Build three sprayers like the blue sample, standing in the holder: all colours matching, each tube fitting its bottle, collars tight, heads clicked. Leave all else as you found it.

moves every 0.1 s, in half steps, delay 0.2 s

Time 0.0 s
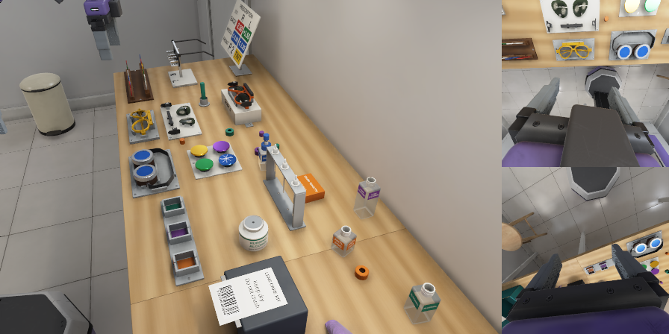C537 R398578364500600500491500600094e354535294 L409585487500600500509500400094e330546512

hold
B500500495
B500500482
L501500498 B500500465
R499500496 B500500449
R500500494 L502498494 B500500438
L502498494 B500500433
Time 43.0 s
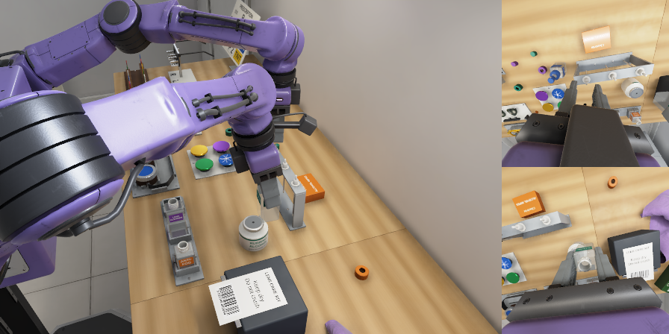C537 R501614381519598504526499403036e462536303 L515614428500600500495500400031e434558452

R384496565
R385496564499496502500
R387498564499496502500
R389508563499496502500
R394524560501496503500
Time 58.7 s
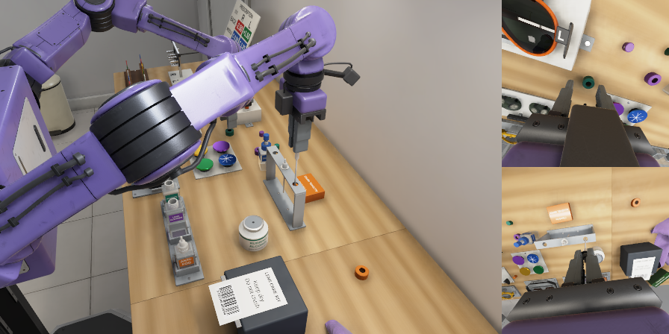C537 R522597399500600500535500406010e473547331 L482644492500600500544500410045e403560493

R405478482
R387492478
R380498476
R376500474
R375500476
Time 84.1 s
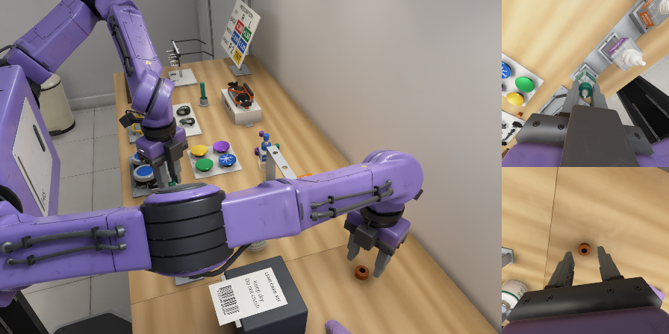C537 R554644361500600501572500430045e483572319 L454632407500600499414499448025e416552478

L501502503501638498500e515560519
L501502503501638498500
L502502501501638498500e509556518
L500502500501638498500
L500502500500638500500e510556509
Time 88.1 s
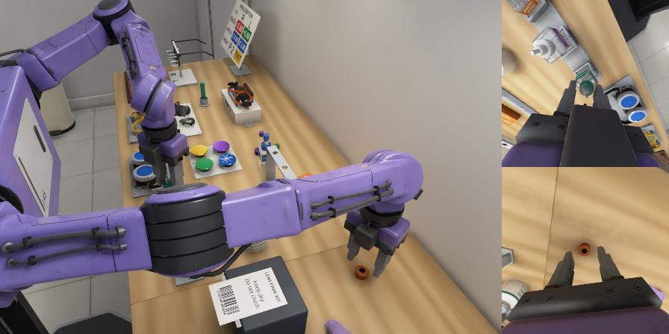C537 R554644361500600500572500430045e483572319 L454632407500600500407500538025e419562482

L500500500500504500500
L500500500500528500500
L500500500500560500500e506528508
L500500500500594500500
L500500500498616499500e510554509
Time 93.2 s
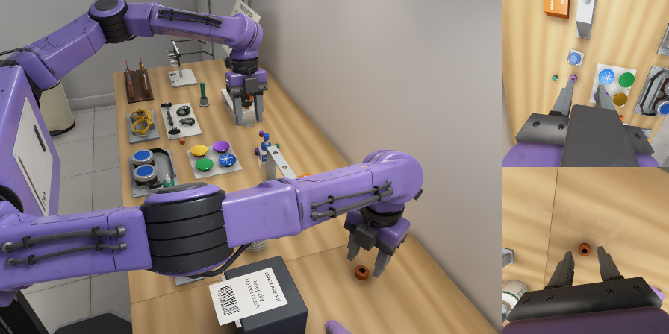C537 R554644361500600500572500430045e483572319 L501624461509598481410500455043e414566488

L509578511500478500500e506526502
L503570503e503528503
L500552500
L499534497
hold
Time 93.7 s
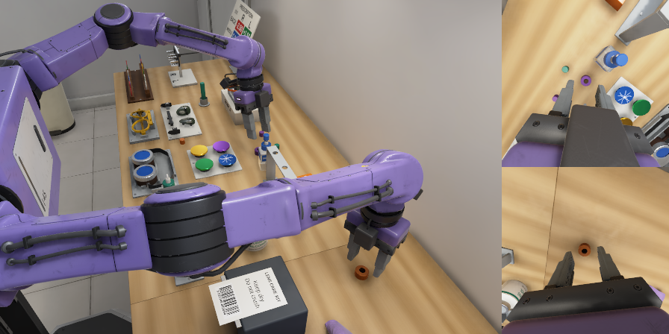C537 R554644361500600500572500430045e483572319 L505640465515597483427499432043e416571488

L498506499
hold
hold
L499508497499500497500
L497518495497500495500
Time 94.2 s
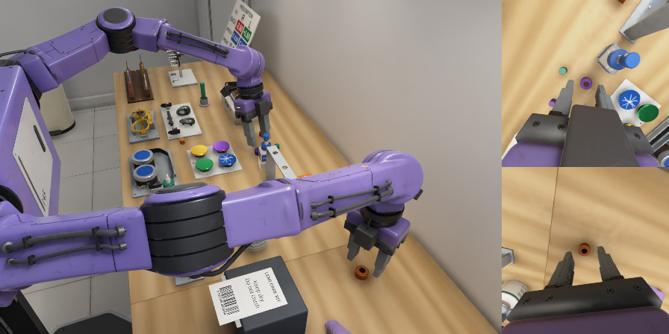C537 R554644361500600500572500430045e483572319 L505643465515597483427500432043e416572488

L497532495496500494500
L497538497
L499532497
L499522497498500499500
hold
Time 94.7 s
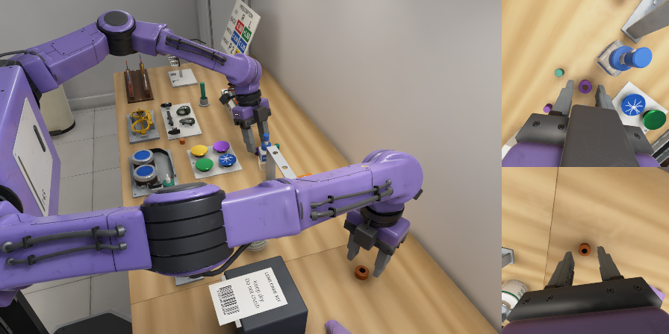C537 R554644361500600500572500430045e483572319 L505650464518597481427500432043e415575490

L498504499500500500460
L500500500500500500460
L500500500500500500471
hold
hold
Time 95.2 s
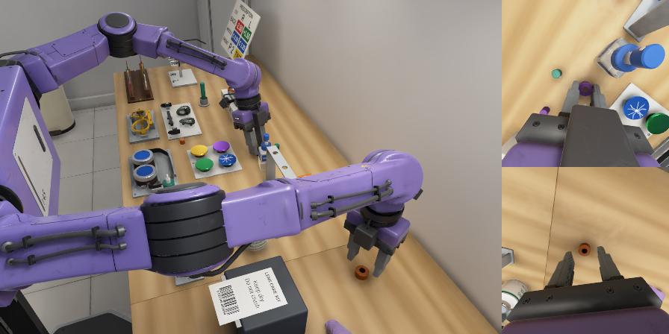C537 R554644361500600500572500430045e483572319 L505651464518596481427500432025e415576490

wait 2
L500494500
L500484500
L498462499500498500500
L497438497
L495412490500494500500e484462503
L490396484500490500500e482456503
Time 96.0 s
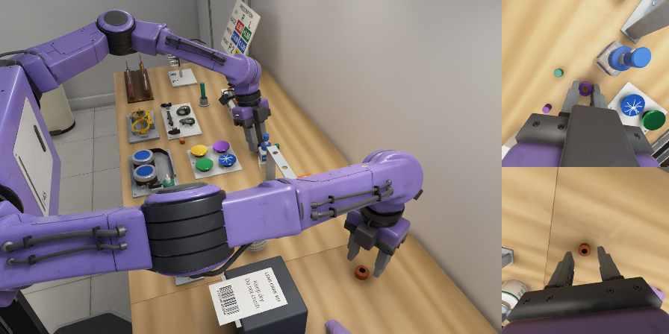C537 R554644361500600500572500430045e483572319 L505643464518596481427500431025e414572490

L486394472500482500500e479448500
L478402457500472500500e476440496
L466424436499458502500e475438492
L455448418499446502500
L447470405499438502500
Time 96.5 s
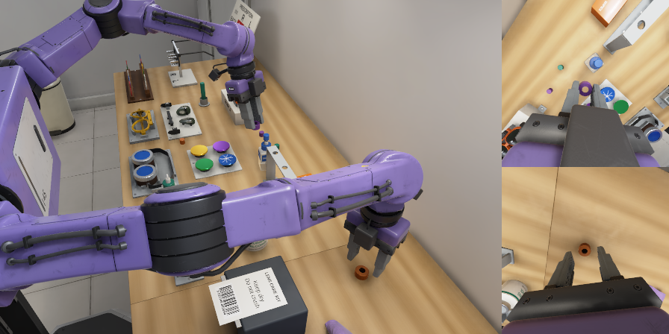C537 R554644361500600500572500430045e483572319 L501622456522596485441501419025e409560490

L445480398499432502500
L443484397499430502500e495424450
L441486397499430502500e500424437
L441486397497430501500e500422422
L441486397498428499500e499422405
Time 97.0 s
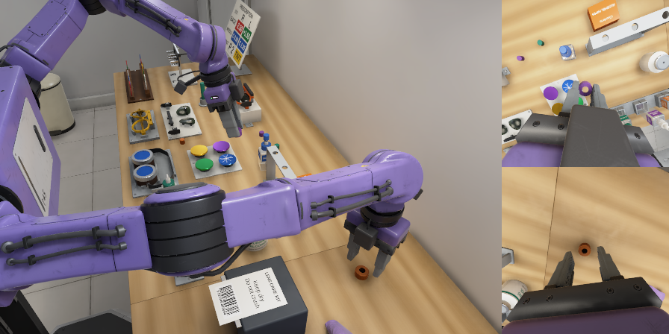C537 R554644361500600500572500430045e483572319 L488617433526597498489501401025e406543480

L440486399497428501500e499426394
L438488398499428502500e495432385
L438488398499430502500e491442379
L438488398500430500500e486452376
L440486399498430499500e481464378
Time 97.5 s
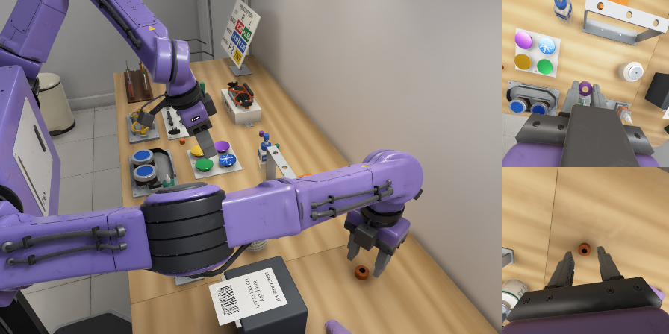C537 R554644361500600500572500430045e483572319 L474614410523597512545500411025e406526455

L442488401498432499500e482476387
L449500418497444501500e492492415
L462510437499458502500e507504446
L478516463499476502500e513508473
L490516484500488500500
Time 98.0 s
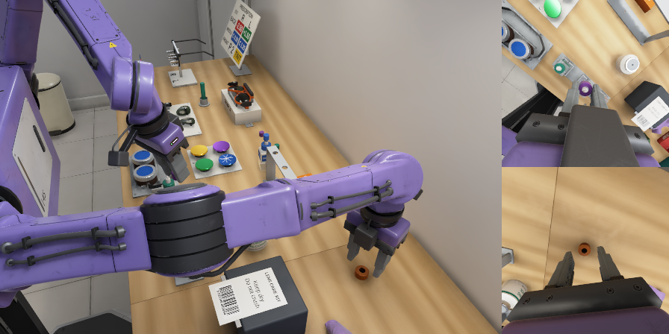C537 R554644360500600501572500430045e483572319 L462613389515596521581500442025e403521432

hold
L500504500
hold
hold
hold
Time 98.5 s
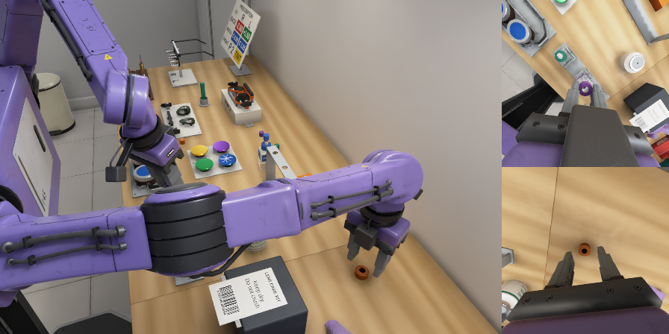C537 R554644361500600500572500430045e483572319 L461615387514596522584500446025e404522430

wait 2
L498506499e506504506
L499514497e514508509
L497524495e522512509
L497528495e522512503
L497530497
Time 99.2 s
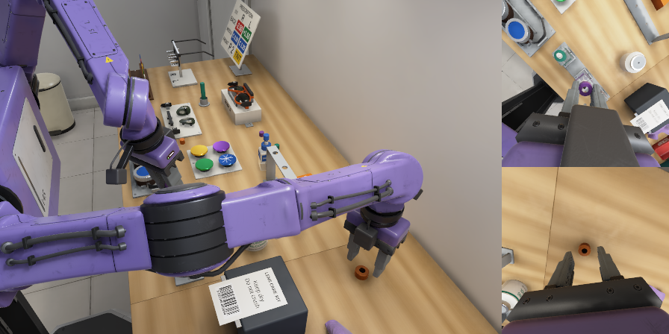C537 R554644361500600500572500430045e483572319 L461617387514597522584500446025e406523431

L499528497
L500526500
L500522500
L500516500
L500510500498500499518
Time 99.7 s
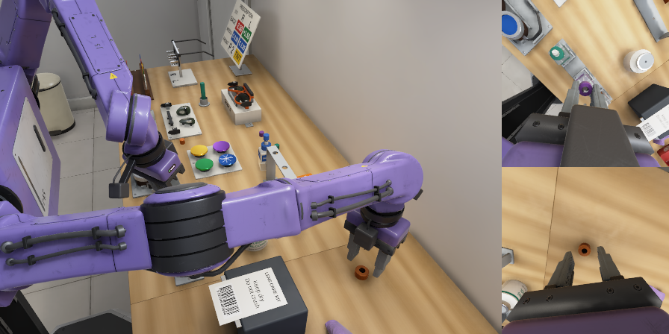C537 R554644361500600500572500430045e483572319 L460624386514596522584500446025e409525430

hold
L500508500499496502500
L500500500495478503500
L497498501490454505500e503502499
L496500501484430505500
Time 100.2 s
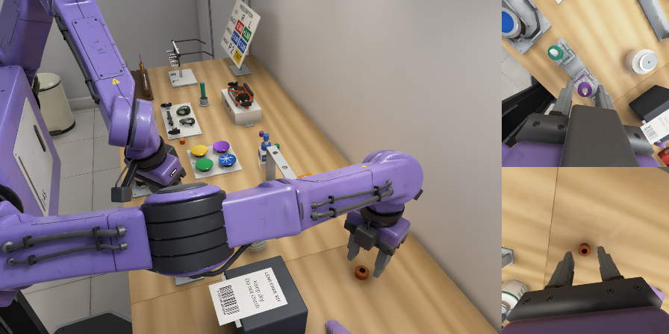C537 R554644361500600500572500430045e483572319 L461625386512597521587500450043e410525429

L497502501479412506500e501500504
L500502500476404503500
L501500498475402500500
L501500498478414497500
L503500499482430496460
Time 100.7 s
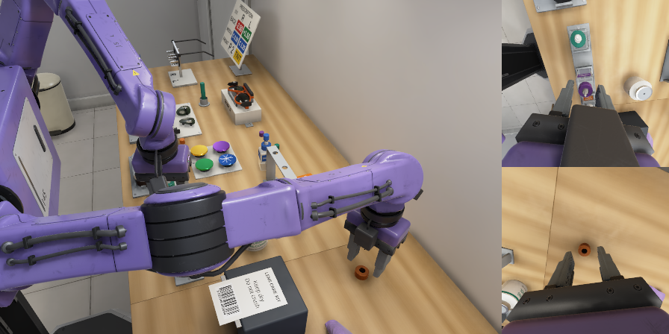C537 R554644361500600500572500430045e483572319 L460626386499600507598500522043e409525429

L502500501489456496460
L502500501494480498462
hold
hold
hold
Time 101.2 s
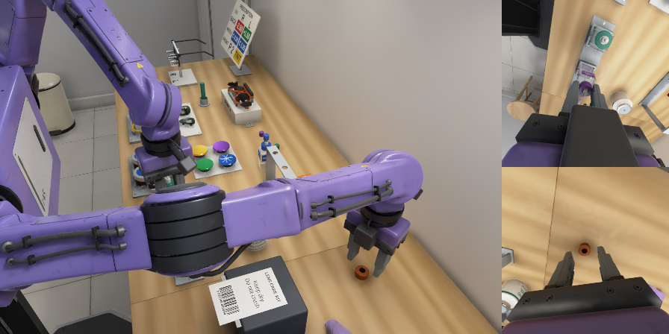C537 R554644361500600500572500430045e483572319 L460625386500600500588500547025e406523429

L502502501
L501504503501504498500
L501504503499528497500
L501504503499560497500
L501504503500598500500
L501506503500622500500e538528563
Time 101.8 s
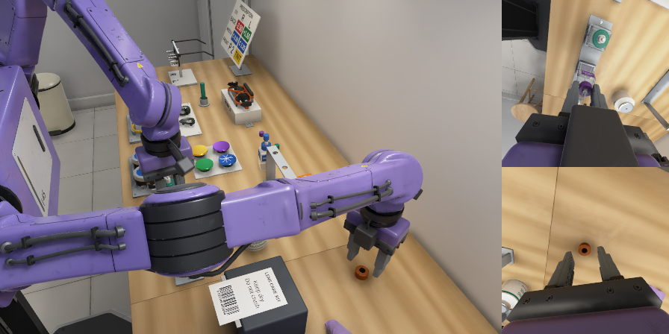C537 R554643360500600501572500430045e483572319 L461626386500600500597500525025e407523431

L501506503500636500500
L501506503500640500500e545542574
L501506503500642500500
L501506503498642499500e542552564
L501506503498642499500e539556561
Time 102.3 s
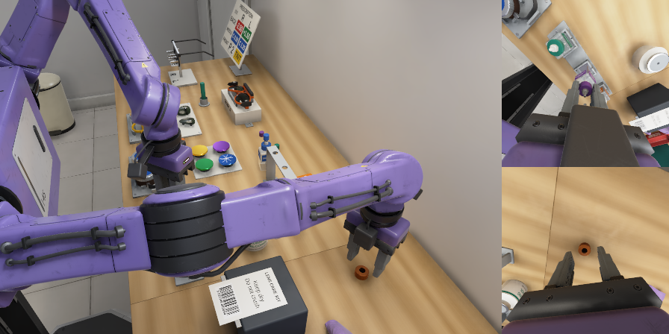C537 R554643361500600501572500430045e483572319 L460626386500600500568500427025e416531446

L501506503500642500500e538562557
L501506503501642498500
L503506503501640498500e534564545
L503506503501640498500
L503506503500640500500e531568535
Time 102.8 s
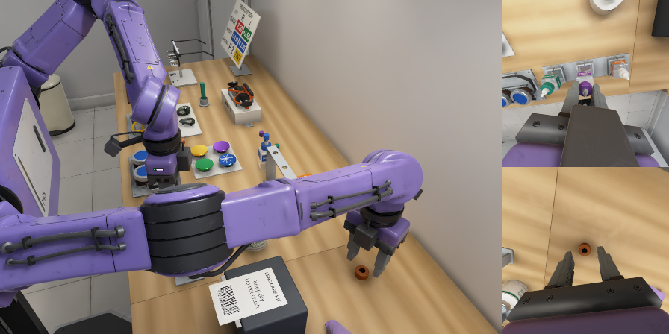C537 R554644360500600501572500430045e483572319 L460626386500600500475500403025e424544457

L503506503500642500500
L503506503501642498500e525572525
L501506503501642498500
L501506503501642498500e522574518
L503506503501642498500
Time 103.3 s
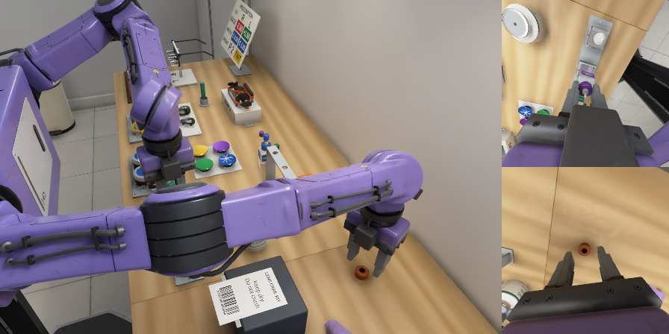C537 R554644360500600501572500430045e483572319 L460626387500600499402499480025e430558464

L504506501501640498500e516568509
L502506501501640498500e515572505
L502506501501642498500
L501506503501642498500e510568503
L501506503500642500500e509572497
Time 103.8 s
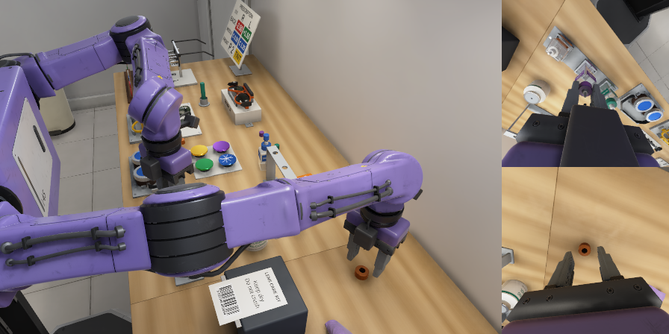C537 R554643361500600501572500430045e483572319 L461626386500600500439500579025e433574466

L501506503500640500500
L501506503500640500500e504570493
L501506503501642498500
L501506503501642498500e503566484
L501506503503642499500
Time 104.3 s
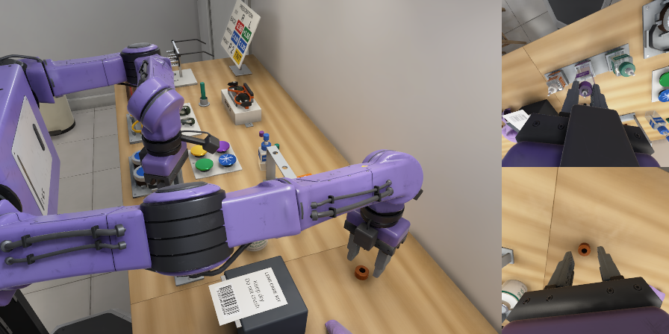C537 R554644360500600501572500430045e483572319 L461626386500600499554501584025e435588465

L501506503503638499500
L501506503501622498500
L501506503500598500500
L501506503500560500500
hold
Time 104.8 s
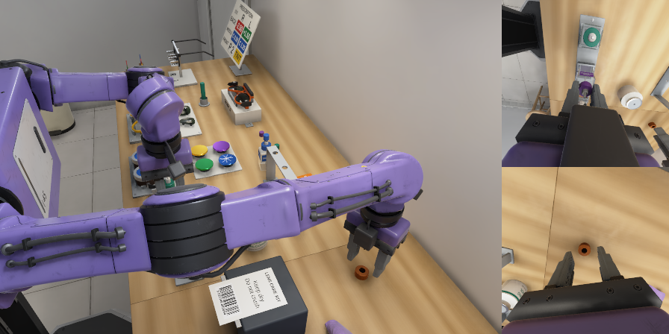C537 R554643360500600501572500430045e483573319 L460626386500600499599500512025e435599462

hold
hold
R499510502 L503504503502502501515
R499520502498498499500 L503502503502496501500
R499534504 L501500503500472500500
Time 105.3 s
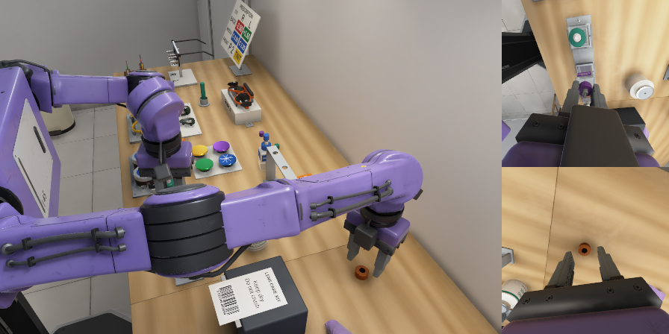C537 R554644361500600500572500430045e483573319 L461627387500600500600500500040e435600461

R499538502 L500498500500440500500
R499532502 L498498499500404500500
R500522500 L500498500500380500500e499446516
L500498500500368500500
R500504500500500500460 L500498500500364500500e498440514
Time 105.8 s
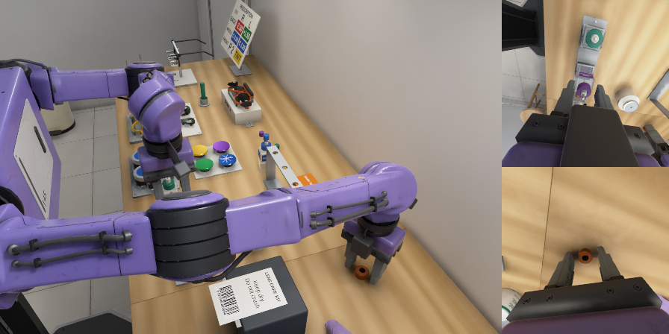C537 R554651361500600500572500431045e484576320 L461626387500600500586500551040e435593464

R497502501500500500460 L500500500500362500500
R500500500500500500470 L500500500500362500500e496442507
L500498500500362500500
R500498500 L500500500500362500500e490438505
R497494501 L500498500500362500500e489438501
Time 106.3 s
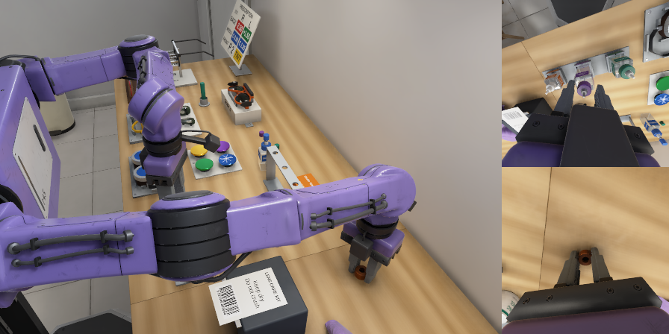C537 R554652361500600500572500431025e484576320 L461626387500600500494500600040e434578466

R498486499500498500500 L500498500500362500500
R494470500500488500500 L500498500499362502500e487438494
R487458500500474500500 L500500500499362502500
R477450501500448500500 L498500499500362500500e485442489
R463452503499424502500 L498498499500364500500
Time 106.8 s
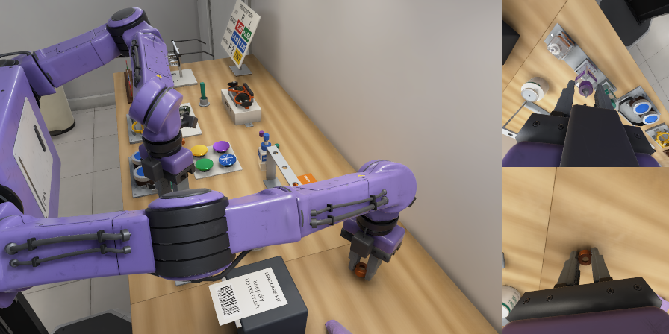C537 R553647361501600500577499436025e483573318 L461627387500600500408500540040e431563465

R455454502499406502500 L498500499500364500500e481440481
R451458503499396502500 L500498500499362502500
R449458502500392500500 L500500500499362502500e475438473
R448460504500392500500 L500498500500362500500e474440469
R449460502499392502500 L500500500500362500500
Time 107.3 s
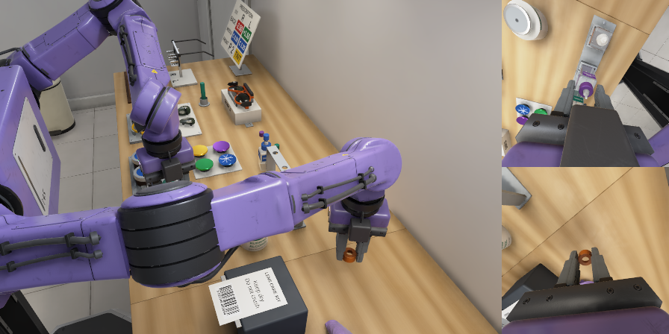C537 R543637362501600500600499504025e480564309 L461626387500600500423500436040e426549460

R448462504499390502500 L500498500500362500500e469442460
R449464502499390502500 L500500500499362502500
R449466502499390502500 L500498500499364502500e467446452
R451466503499392502500 L500498500500364500500
R450466505499392502500 L498500499500364500500e464452444
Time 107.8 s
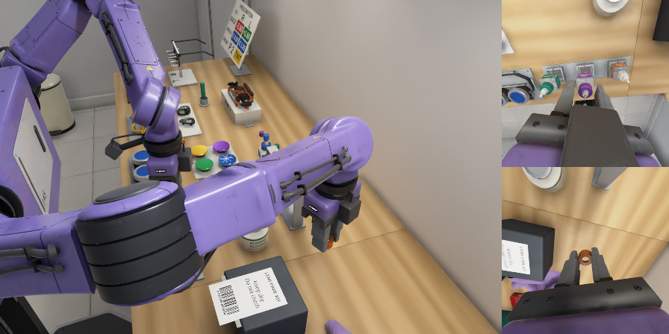C537 R532628362501600500561500579025e476557301 L461626387500600500523500403040e419535450

R451468503499394502500 L497500501500362500500
R453468504500402500500 L500500500500362500500e461464439
R463476503500422500500 L500500500500362500500
R474484502500446500500 L500500500500366500500
R487492500499470502500 L500500500500382500500e466480443
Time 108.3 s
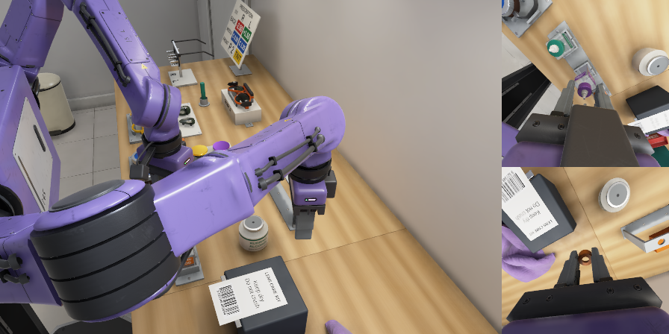C537 R521621363501600500487500599025e472553296 L461626387500600500597500476040e410525436

L502500501500406500460
L502500501500444500500
L500500500500476500500
hold
L500500500500504500500
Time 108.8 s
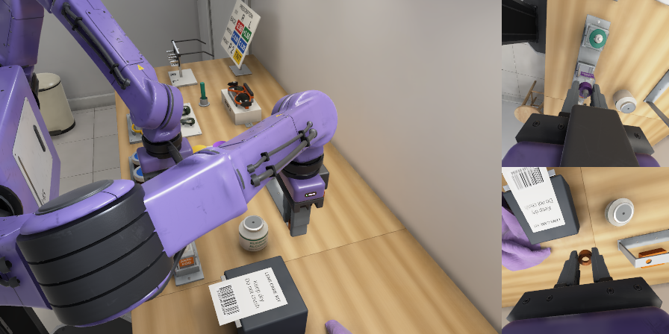C537 R519620363500600500474500596025e472552295 L461626387500600500591500540025e405523426

L500500500500530500500
L500500500500560500500
L499500502498596499500e529514554
L499500502498620499500
L499500502500634500500e540530572
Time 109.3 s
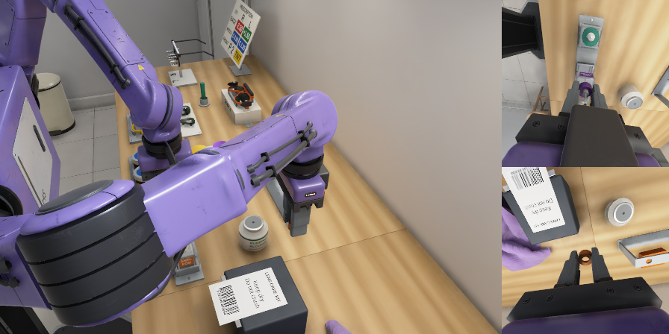C537 R519620363500600500474500596025e472552295 L461626386500600500600500509025e407524431

L501500503501636498500
L502500501501638498500e542542566
L500500500500638500500
L500500500500638500500e542550560
L499502502500636500500
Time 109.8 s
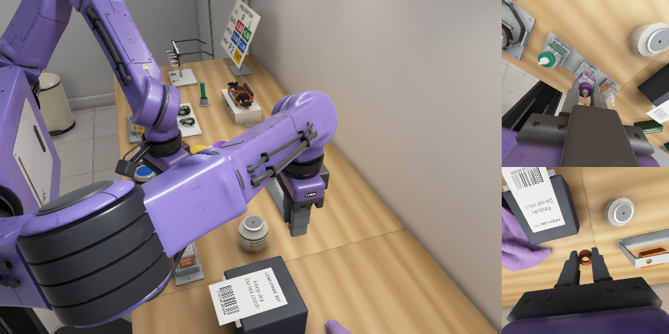C537 R519620363500600500474500596025e472552295 L461626387500600500554500416025e416532446

L499502502500636500500e536558552
L499502502501638498500e534562545
L499500502503638499500
L499500502503638499500e529562535
L499502502503636499500
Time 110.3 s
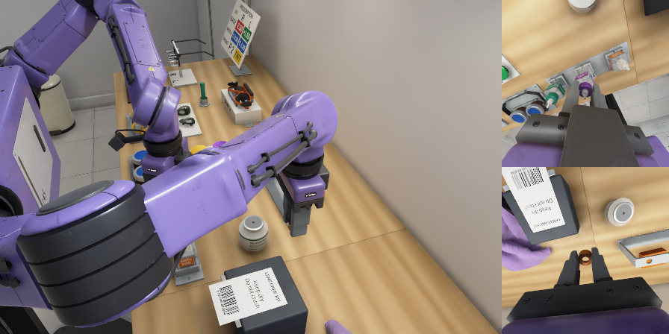C537 R519620363500600500474500596025e472552295 L461627387500600499449499414025e424545458

L499502502500636500500e525566527
L501502503500638500500e522564522
L501500503501638498500e521566519
L502500501501638498500
L500502500501638498500e517566512
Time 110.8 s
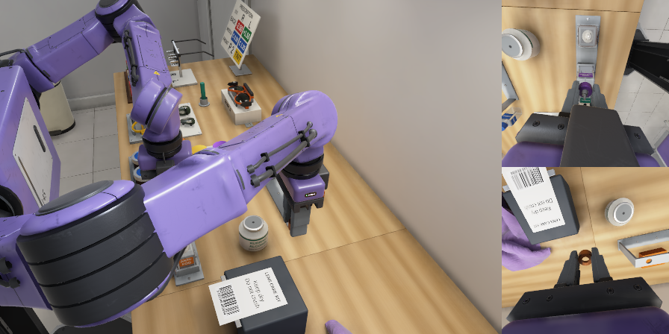C537 R519620363500600500474500596025e472552295 L461627387500600499401500517025e430560464

L500502500501638498500
L500502500501638498500e512566508
L500502500500638500500
L500502500500638500500e510570501
L497502501500638500500
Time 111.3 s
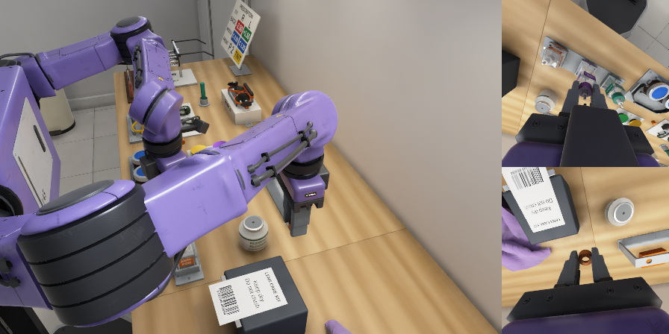C537 R519620363500600500474500596025e472552295 L461627387500600500460500592024e433574466

L497502501500638500500e508566496
L497502501500638500500
L499502502502638501500e504564487
L499502502503638499500
L499502502503634499500e502558482
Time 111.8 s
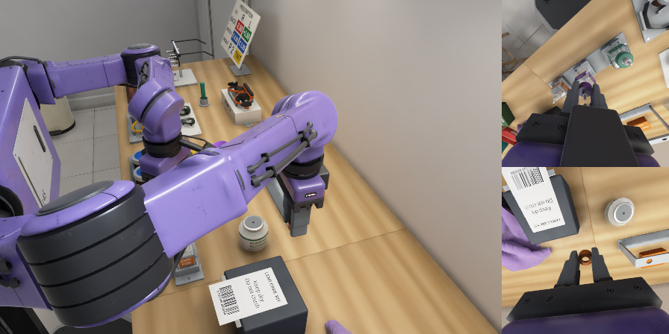C537 R519620363500600500474500596025e472552295 L461627386500600499564501577024e435589465

L501502503501618498500
L501502503500596500500
L502502501500560500500
L502502501
L502502501503508499500
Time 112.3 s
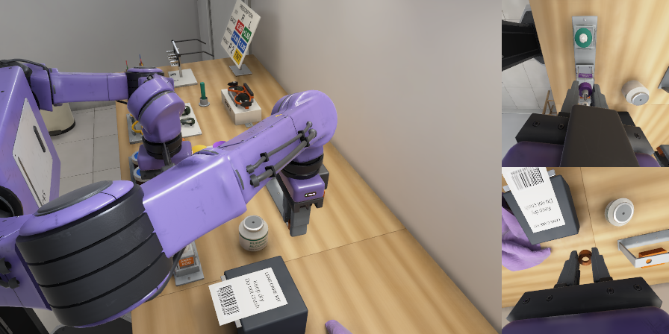C537 R519620363500600500474500596025e472552295 L461627387500600499600500503025e435599462

hold
hold
L500502500501500498518
hold
hold
